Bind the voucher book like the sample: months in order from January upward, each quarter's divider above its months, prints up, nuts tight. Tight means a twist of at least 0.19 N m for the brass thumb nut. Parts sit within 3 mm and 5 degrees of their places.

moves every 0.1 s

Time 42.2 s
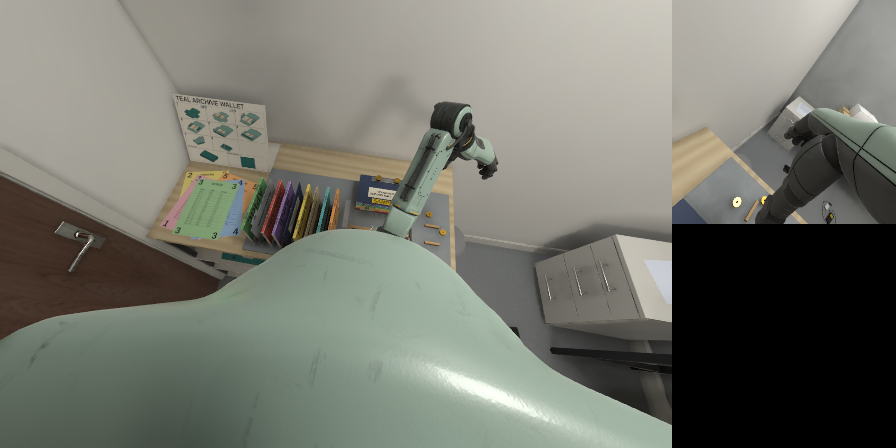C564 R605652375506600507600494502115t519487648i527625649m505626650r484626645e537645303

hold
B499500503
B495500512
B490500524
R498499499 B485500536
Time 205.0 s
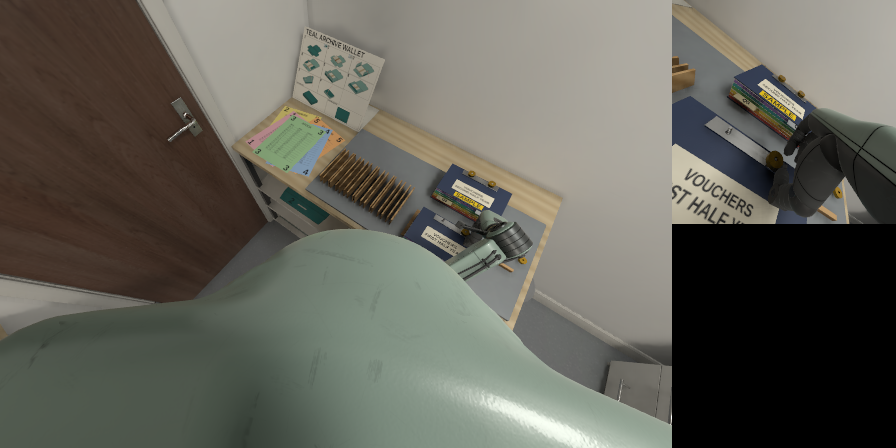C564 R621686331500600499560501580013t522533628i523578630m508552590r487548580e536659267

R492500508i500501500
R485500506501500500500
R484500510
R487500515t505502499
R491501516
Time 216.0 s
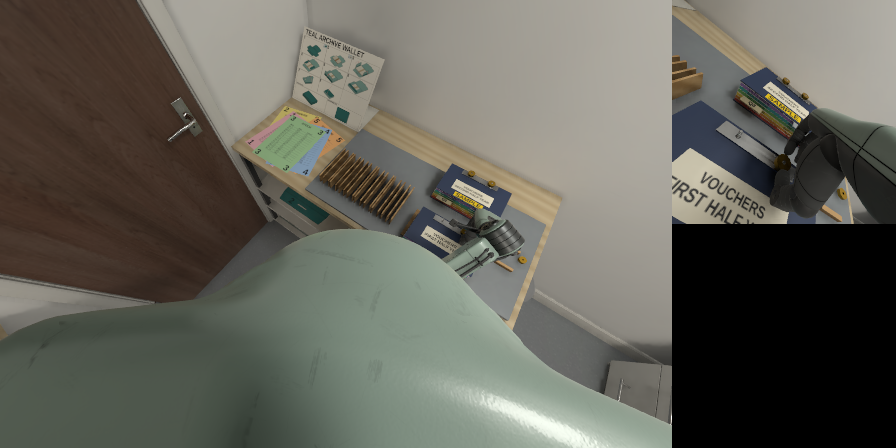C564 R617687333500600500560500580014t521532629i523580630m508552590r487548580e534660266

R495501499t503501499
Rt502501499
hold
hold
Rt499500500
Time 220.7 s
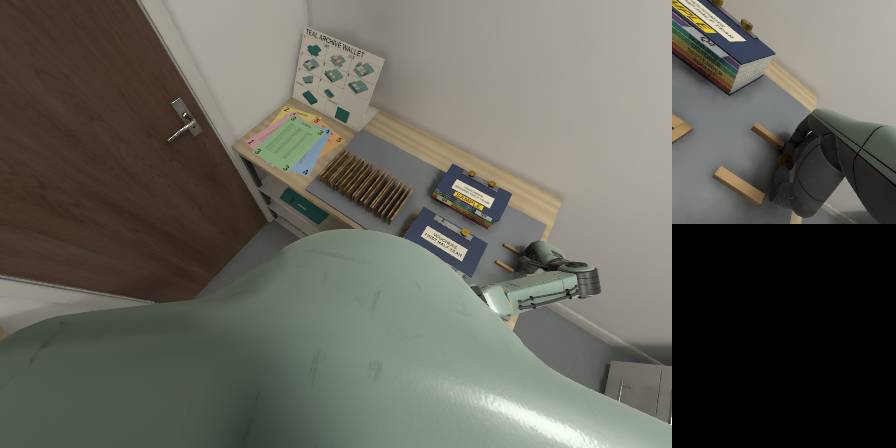C564 R672706313500600500559500580008t522535628i524575630m508552586r487548576e575637266

R500482500t501510497i502490496m500500496r500500497
R498470501m500500496r500500497
R494464503m500500496r500501497
R482467508m500500496r500501497
R470474513
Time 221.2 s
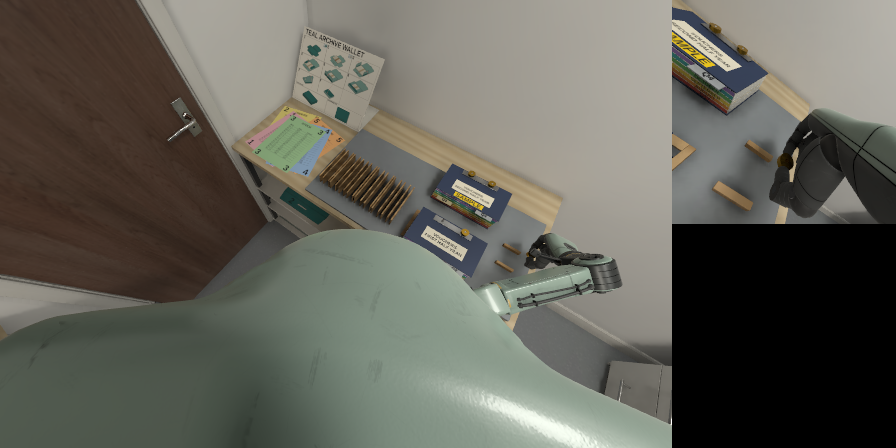C564 R670692314501600501559499580008t523536628i524575630m508552581r487549572e570641266

R461480517m500501497r500501497
R457483519
R455487519
R455489520m500501498r500502498
R454491520
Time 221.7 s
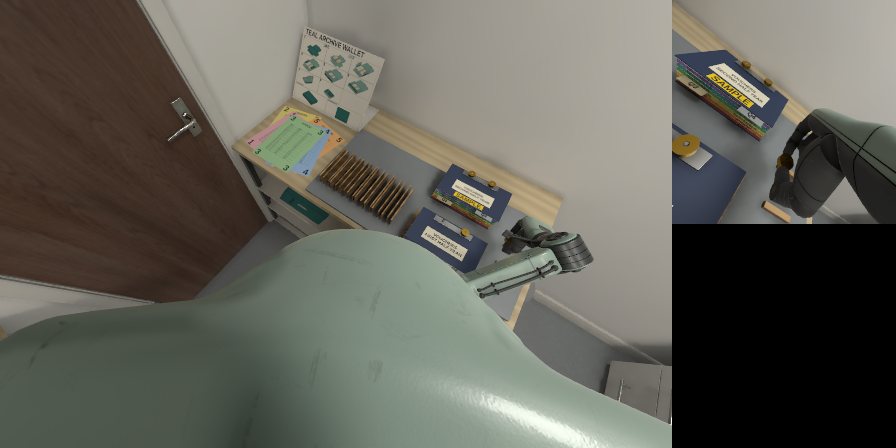C564 R648682323501600500560499580009t523536628i524575630m508553577r487550569e554651268

R454491520
R454492521
R454493521
R454494520500500501500
R455495519
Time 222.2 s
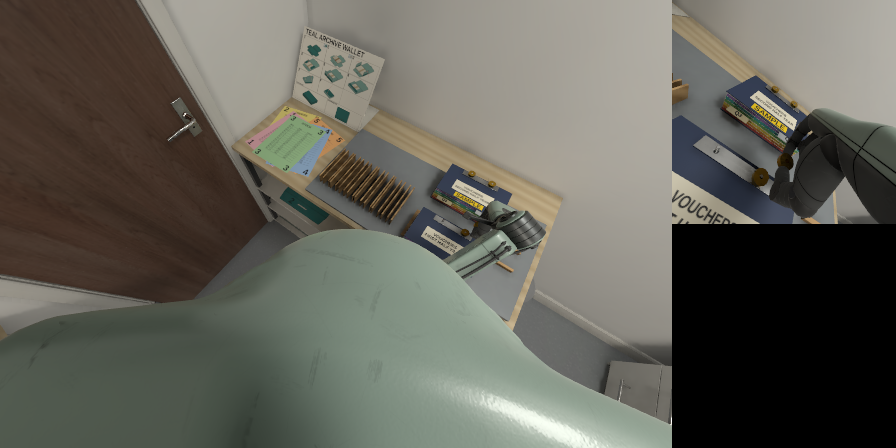C564 R620677335501600500560499580009t523536628i524575630m508554575r487552567e539658269

R458498518
R463500516500500501500
R471502513
R479504510500500501500
R487504506
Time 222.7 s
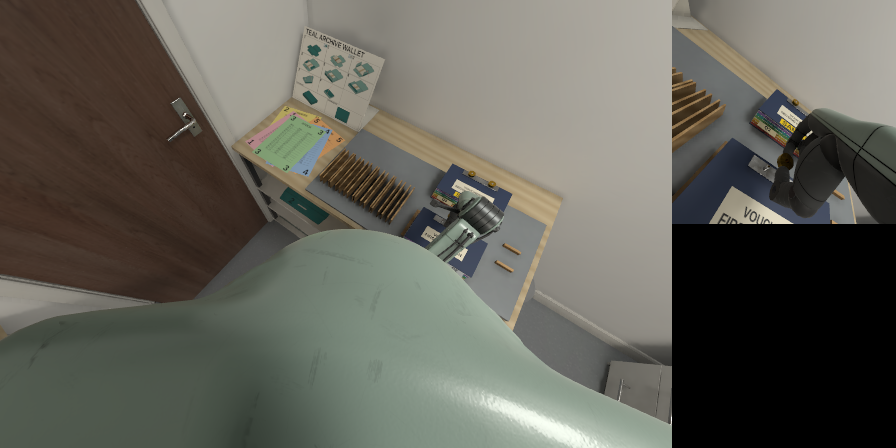C564 R602677343501600500560500580009t523536628i524575630m508554575r487552567e529660268

R493503503
hold
hold
hold
R500505500
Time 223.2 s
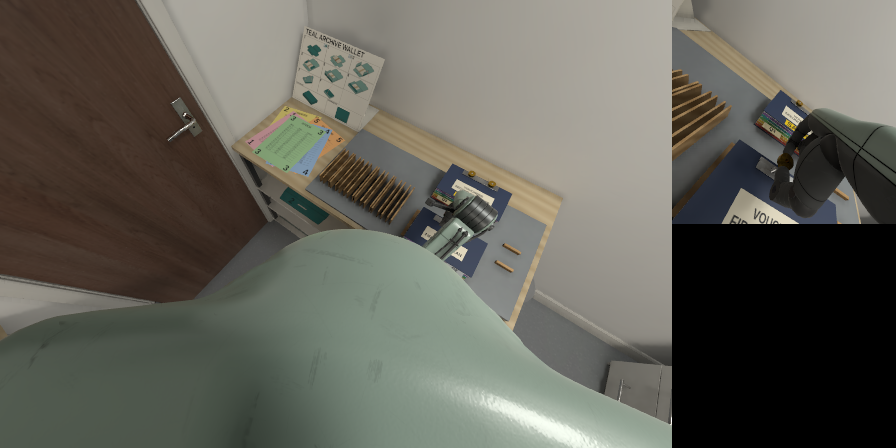C564 R600678344500600500560500580009t523536628i524575630m508554575r487552567e527661268

R500509500500500501500
R499510500
R500508500
R500506500
R500506499
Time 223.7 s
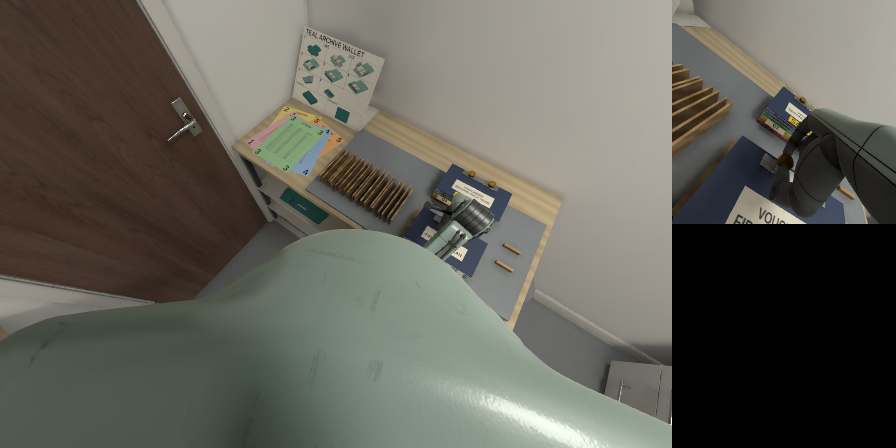C564 R600683344499600500560500580009t523536628i524575630m508554575r487552567e526661267

R500506499
R500505500
R500505501
R500505500
R500503500
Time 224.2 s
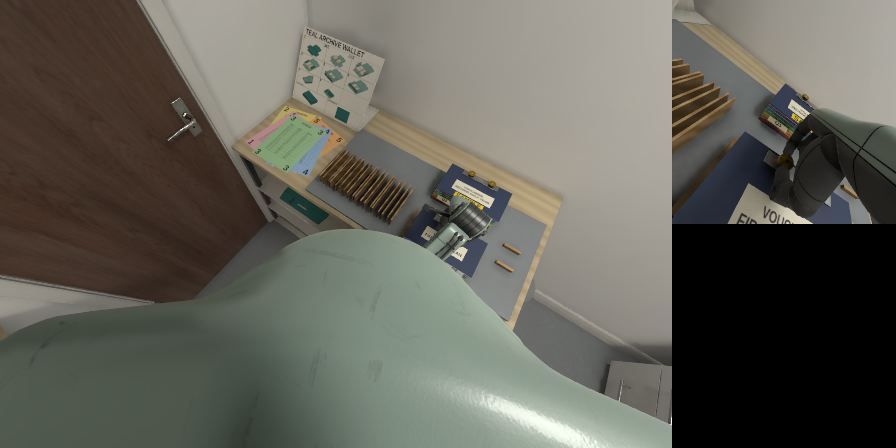C564 R600686344499600500560500580009t523536628i524575630m508554575r487552567e525661266

hold
hold
R497500498t501505498i501495498
R495500495499500499500t501500500i500499500
R498500492t500499500i500499500
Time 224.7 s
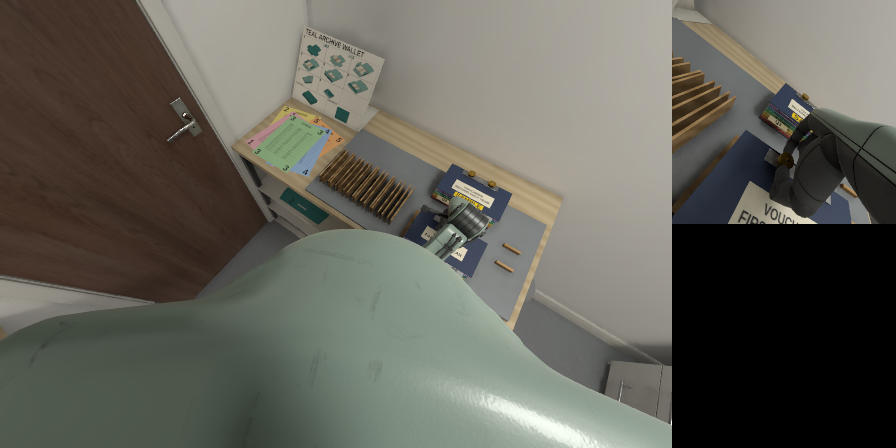C564 R599686343500600500560500580010t523537628i524578631m508554575r487552567e524662265

R502501490t500498500i500499499
R504502486500500500500t499498500
R506502487t500497500i501497498
R511501501i501496498
R513500516t500499500
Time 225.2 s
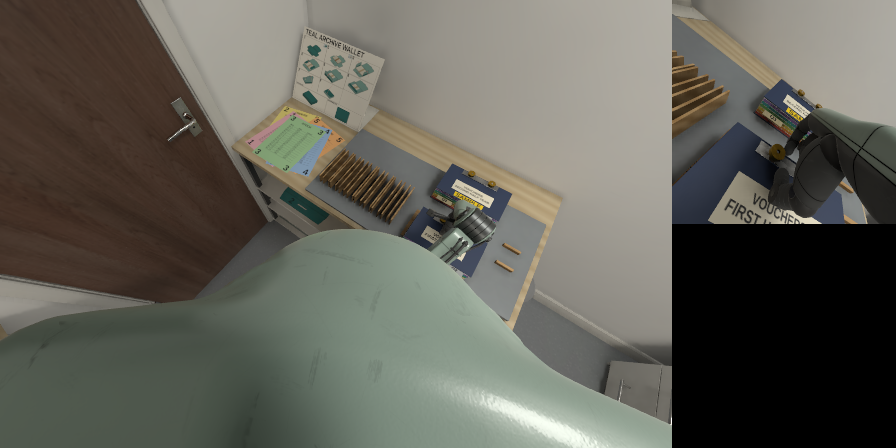C564 R604686342500600500560500580013t523533628i524577630m508554575r487552567e526662265

R504500516i500501500m500499503r500499503
R492500508i499502501m500498508r500498506
R486499506m500499508r500499506
R485500510r500499505
R487500515t504501500
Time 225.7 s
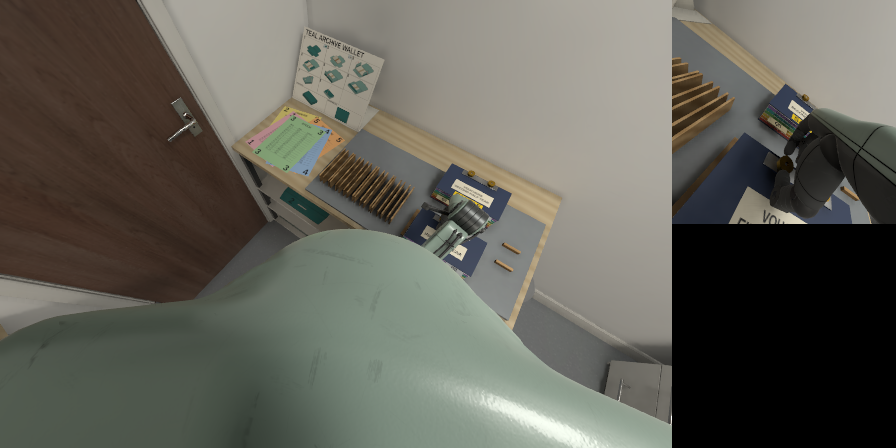C564 R600686347500600500560500580015t521532629i523579630m508552584r487550574e526661268

R491500515r500499501
R489500500t502502499
R486500483m500500501
R495500482t499500500m500500503r500499502
R508499491m500500504r500499504
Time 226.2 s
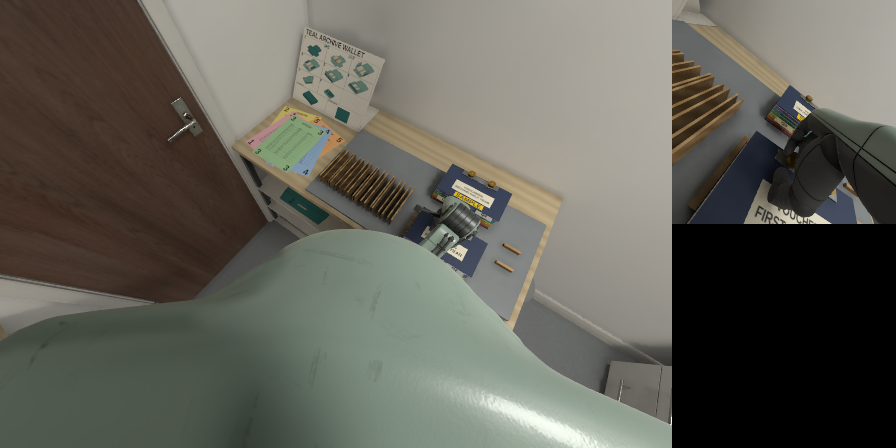C564 R596686344500600500560500580014t523533628i523580631m508552586r487549576e522662264

R514501495
R516501491
R512500485
R508499486i500497499
R511500501
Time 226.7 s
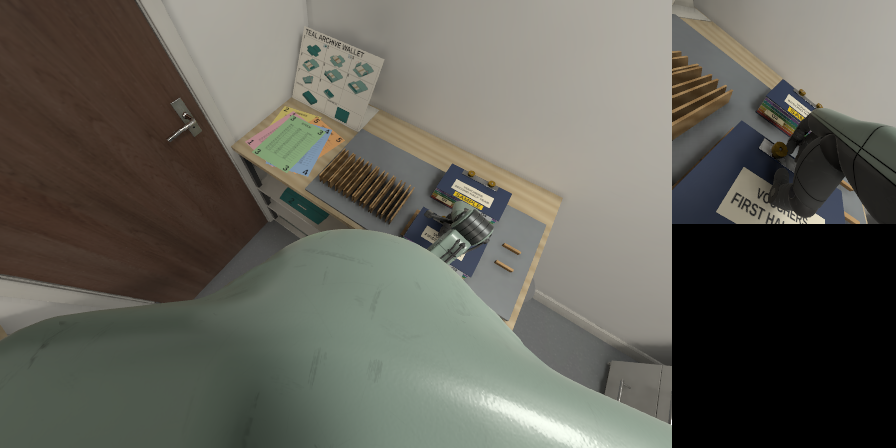C564 R601686339500600500560500580014t522533629i523581631m508552588r487548579e524662264

R514500518i500497498
R505501517i500499500m500500501
R493500508i500501500r500500501
R486499505
R484500509
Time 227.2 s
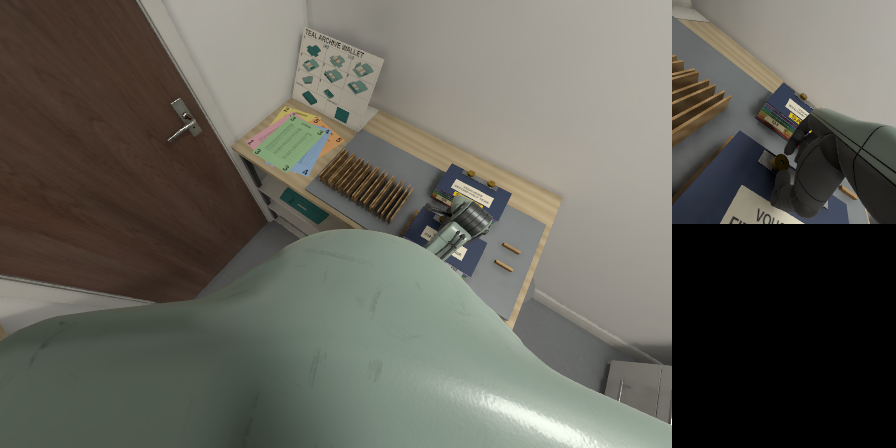C564 R601686345500600500560500580015t519532629i523580630m508552589r487548579e526661268

R487501515t504501499
R491501515
R489500500t502502499
R486499483
R494499483t499500500
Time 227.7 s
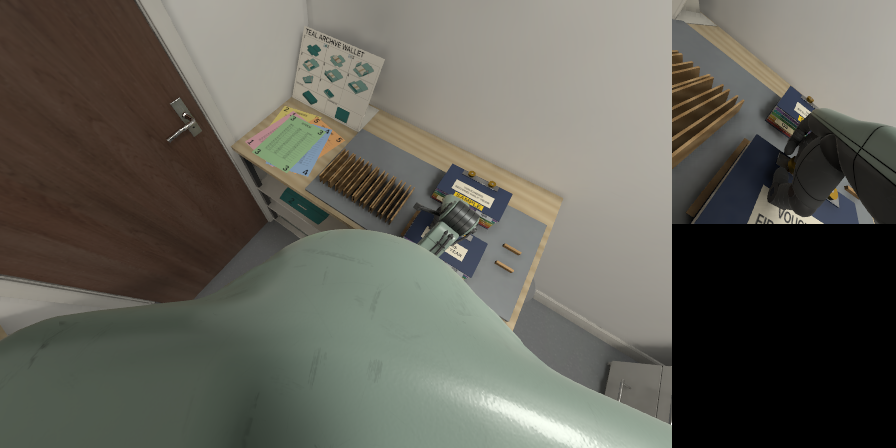C564 R595686344500600500560500580013t524534629i523580630m508552589r487548580e522662265

R507500491
R515501495
R516501491
R512501486i500497500
R508500486i500497500
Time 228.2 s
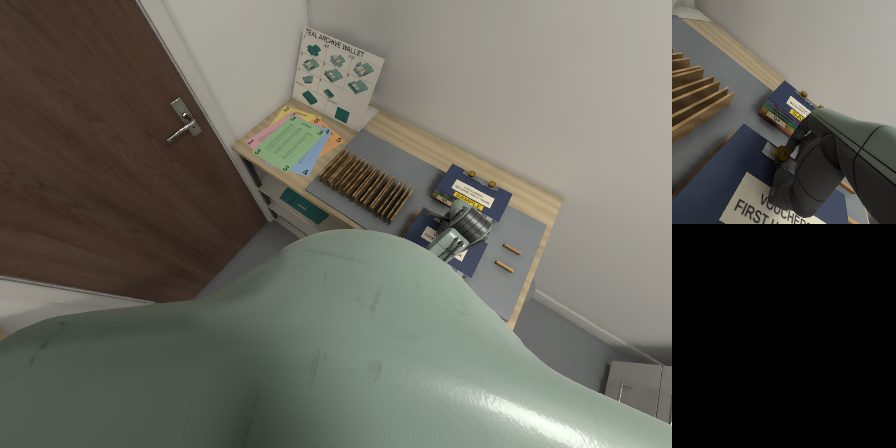C564 R601686340500600500560500580015t522533628i523582631m508552589r487548580e523662264

R511500501i500496500
R514500517
R506500517
R492500508i500501500
R485500505
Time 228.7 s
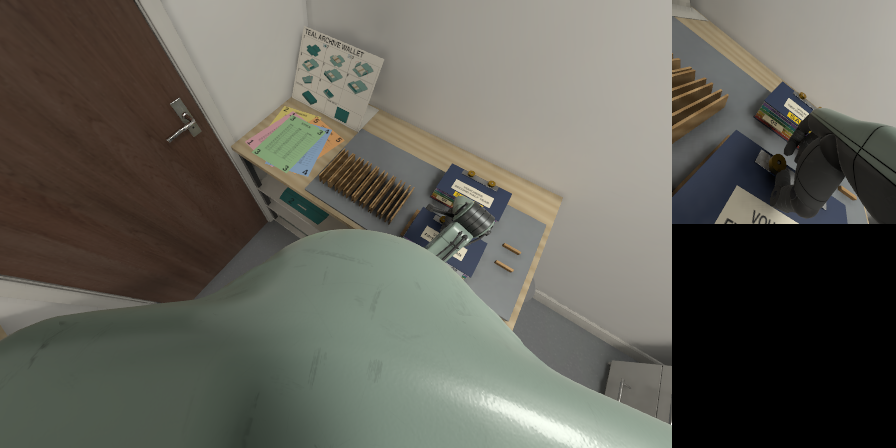C564 R602686344500600500560500580014t520532629i523579631m508552589r487548580e527661267

R484500509
R488500515t504501500
R492501515
R489500499t502502499
R485500482t500502499
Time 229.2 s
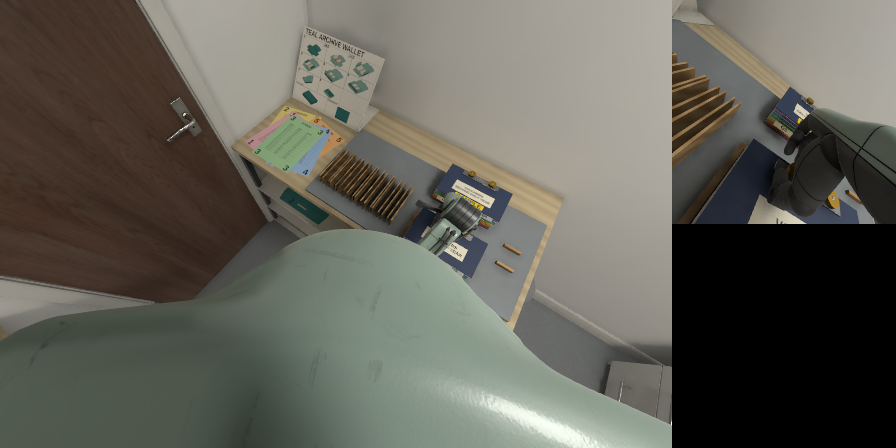C565 R596687346500600500560500580014t524533629i523580631m508552589r487548580e524662266

R494499483t499500500m500500501
R508499492
R515501495
R516501491
R512500486
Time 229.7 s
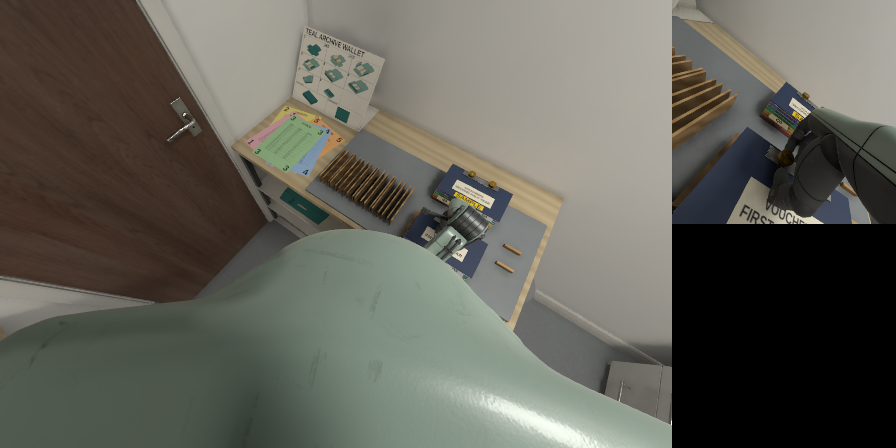C565 R600687341500600500560500580015t523533629i523582631m508552590r487548580e523662264

R507499484i500497499
R503500489i500496498
Ri500496498
Ri500497499
hold
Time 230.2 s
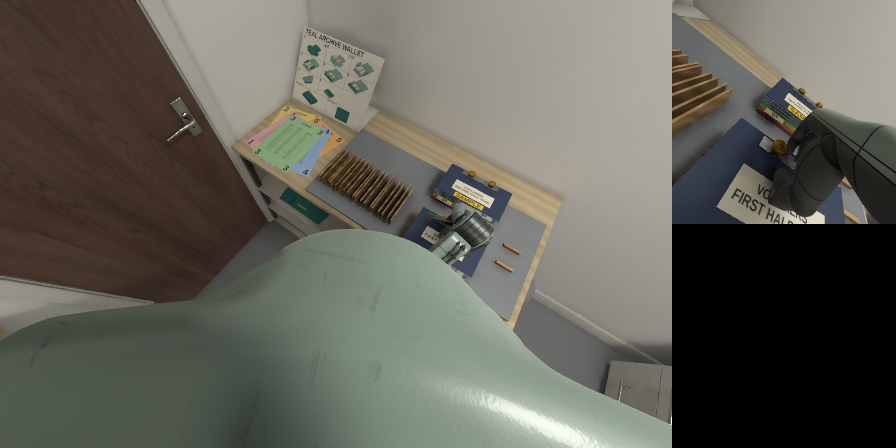C564 R601687338500600500560500580014t523533629i523579630m508552590r487548580e523662263

R501499502
R508499512
R514500521
R505500517i500501500
R492500508
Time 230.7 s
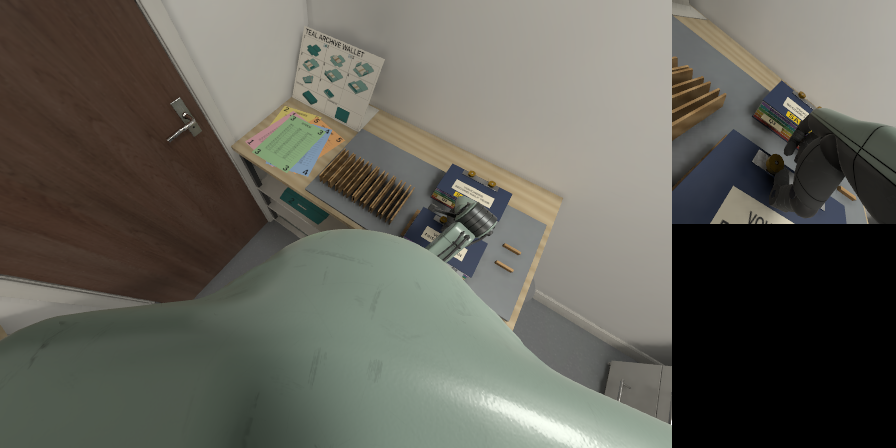C564 R604687344500600499560501580014t520532629i523578630m508552590r487548580e527661267

R485499506501500500500
R484500510t503501499
R487500515t504502499
R491500515t504503498
R489500500
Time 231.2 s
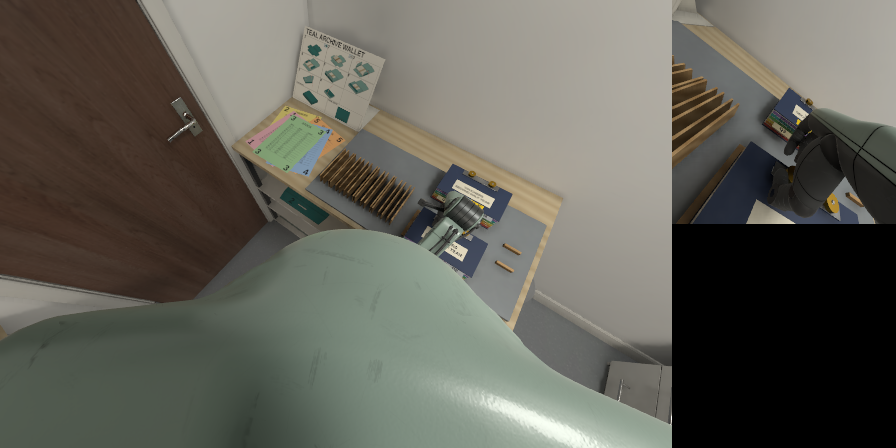C564 R598686349500600500560500580014t523532629i523579630m508552590r487548580e526661267

R486500483
R495500482t499500500
R508500491
R514501495i500501501
R515501492
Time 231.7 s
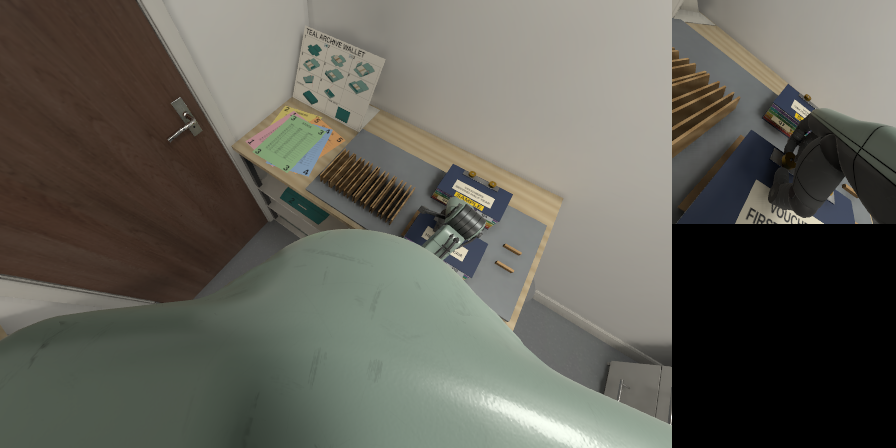C565 R599687342500600500560500580014t523534628i523581631m508552590r487548580e523662264

R512500486i499499500
R509499486
R511499501i500497499
R514500518i500497499
R506501517i500499500
